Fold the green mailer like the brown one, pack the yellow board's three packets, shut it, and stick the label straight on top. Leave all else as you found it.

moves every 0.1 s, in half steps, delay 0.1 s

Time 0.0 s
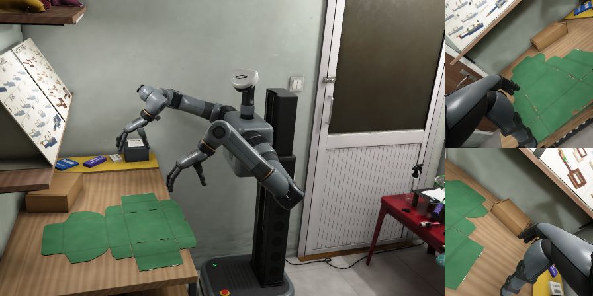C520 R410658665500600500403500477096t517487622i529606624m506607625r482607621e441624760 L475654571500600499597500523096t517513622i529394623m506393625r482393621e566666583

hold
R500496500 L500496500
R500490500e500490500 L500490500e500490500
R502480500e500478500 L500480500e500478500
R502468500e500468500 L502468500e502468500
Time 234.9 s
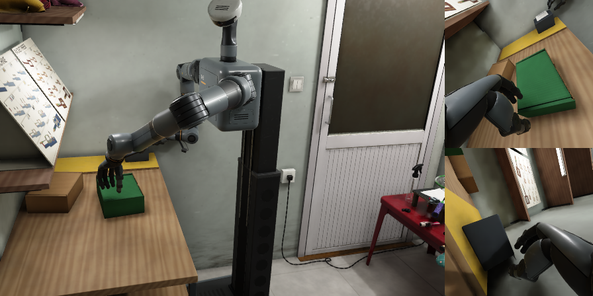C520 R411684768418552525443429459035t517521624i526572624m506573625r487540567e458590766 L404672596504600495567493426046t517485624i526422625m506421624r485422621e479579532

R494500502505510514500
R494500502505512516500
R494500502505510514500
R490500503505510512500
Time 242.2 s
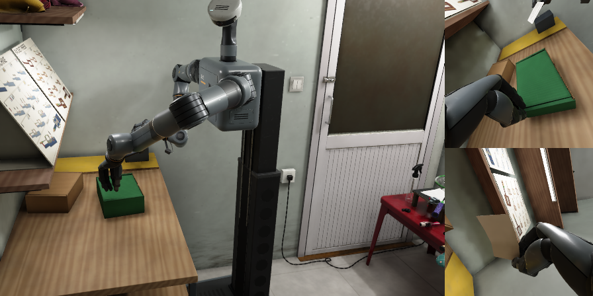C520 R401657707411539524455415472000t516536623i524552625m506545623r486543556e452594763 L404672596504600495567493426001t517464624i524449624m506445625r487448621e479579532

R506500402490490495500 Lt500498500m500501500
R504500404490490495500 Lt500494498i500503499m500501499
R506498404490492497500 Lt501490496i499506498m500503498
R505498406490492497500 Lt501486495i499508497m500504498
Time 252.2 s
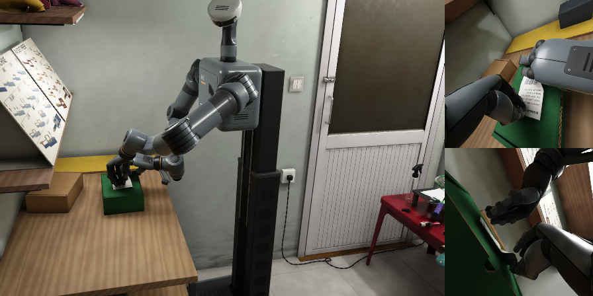C520 R403680652422558524437429468020t517527624i525563624m506563624r487540567e450635731 L404680625506600496588493453000t516460623i524449624m506450624r487449621e472603545

L500512498
L502524498
L502530498
L500526498
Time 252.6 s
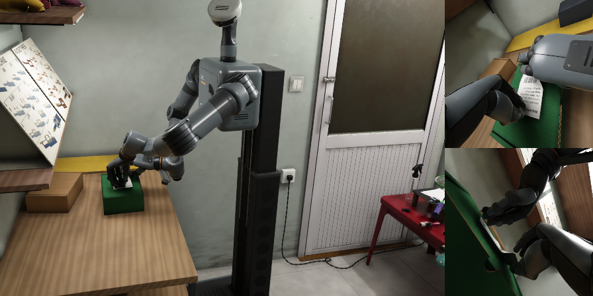C520 R403680652422558524437429468020t517527624i525563624m506563624r487540567e450635731 L404683625507600496588492453000t516460623i524449624m506450624r487449621e472605545

L502520498
R500500500t499499500 L504520496t501494498i500501500
Lt502489497i500503499m500501500
Lt503486495i500505498m500502499
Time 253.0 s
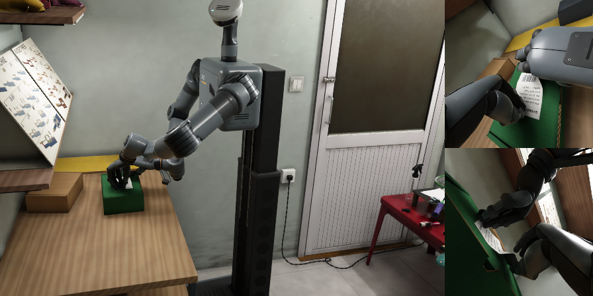C520 R403680652422558524437429468020t517527624i525563624m506563624r487540567e450635731 L403684625505600497588494453000t516461623i524451623m506450623r487449621e472606546

Lt503486496
hold
hold
L502508496
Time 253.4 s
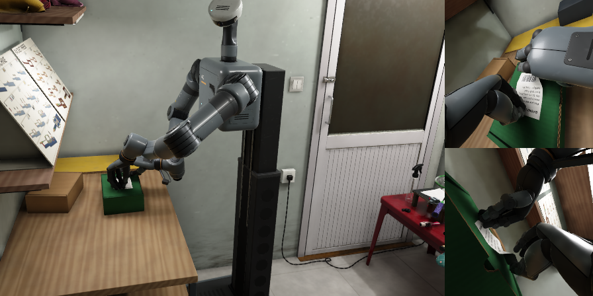C520 R403680652422558524437429468020t517526624i525563624m506563624r487540567e450635731 L403684625505600497588494453000t516460623i524451623m506451623r487449621e472606546

Rt500499500 L500494500
L491490510
L483488523
L478494531e472498528
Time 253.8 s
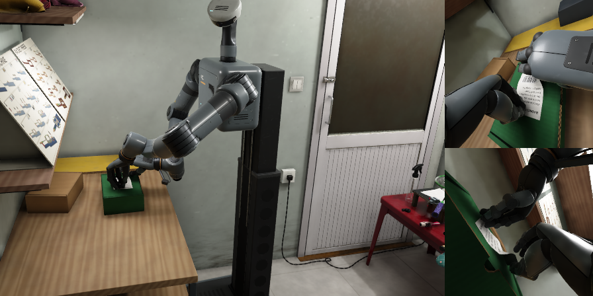C520 R403680651422558524437429468021t517526624i525563624m506563624r487540567e450635731 L403683626507600497588493454000t516458623i524449624m506450624r487449621e472606546

L476498533e472498530
Rt500501500 L485500521
L494498508
Lt502492497i500505498m500502499
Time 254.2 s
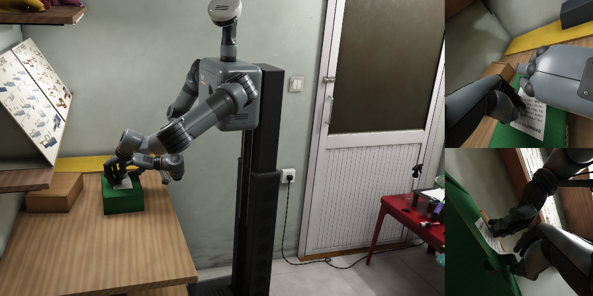C520 R403680652422558524437429468021t517525624i525563624m506563624r487540567e450635731 L398682632507600496588492453000t516458623i524449624m506450624r487449621e467605551

Lt501499499i500501500m500500501
hold
hold
Lm500500499
